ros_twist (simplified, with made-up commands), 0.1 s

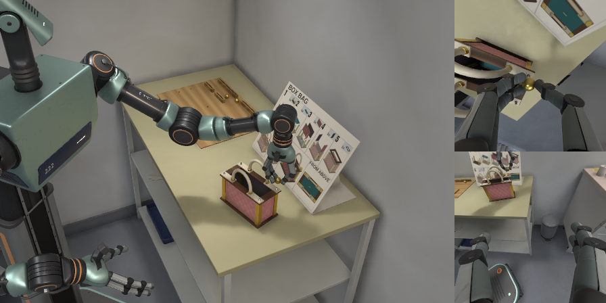R 412 -152 216, 50 71 -50, 82 -58 0, 126, tips 0 -75 146, 12 74 147, -12 74 147. L 624 380 166, 1 0 -100, 100 -9 1, 13, tips 0 15 145, 12 -14 146, -12 -16 146. Base. Camera 942 -820 1251, -30 72 -62, 92 39 1

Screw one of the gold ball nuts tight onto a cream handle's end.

right_twist: {linear: {x: 0.000, y: 0.000, z: 0.000}, angular: {x: 0.00, y: 0.00, z: 0.00}}
right_gripper: {position: 0.126}
right_thumb: {thumb_x: 0.000, thumb_y: 0.000, thumb_z: 0.000}
right_index: {index_x: 0.000, index_y: 0.000, index_z: 0.000}
right_middle: {middle_x: 0.000, middle_y: 0.000, middle_z: 0.000}
left_twist: {linear: {x: -0.003, y: -0.004, z: -0.020}, angular: {x: -0.02, y: 0.05, z: 0.04}}
left_gripper: {position: 0.000}
left_thumb: {thumb_x: 0.000, thumb_y: 0.000, thumb_z: 0.000}
left_index: {index_x: 0.000, index_y: 0.000, index_z: 0.000}
left_middle: {middle_x: 0.000, middle_y: 0.000, middle_z: 0.000}
cmd_vel: {linear: {x: 0.000, y: 0.000}, angular: {z: 0.00}}
